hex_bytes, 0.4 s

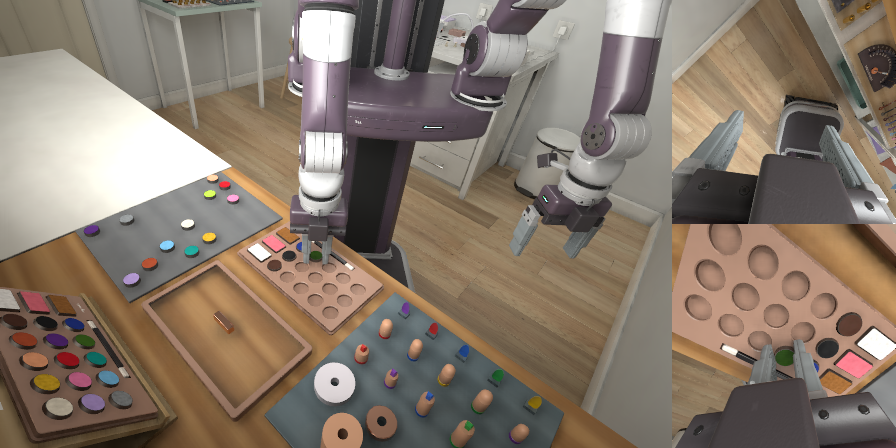R 2 501 490, 0 100 1, -100 0 -2, 24. L 416 440 481, 0 100 0, -100 0 -2, 94. Base. Camera 1265, 5 65 76, 100 -8 0

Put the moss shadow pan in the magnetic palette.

7F9800821800800800FEF7FC8027FD800800800000800800800
